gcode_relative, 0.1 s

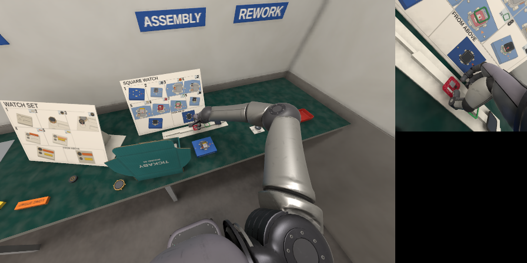R 616 -186 27, 0 8 -100, 100 0 0, 13, tips 14 22 90, 14 57 91, 6 36 63, -8 34 56. Base. Head -19 51. Camera 124 -26 615, 60 -20 -78, -32 -95 0

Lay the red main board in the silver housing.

G91 G1 X0.0 Y0.0 Z0.0 A0.0 B0.0 C0.0 S12.5
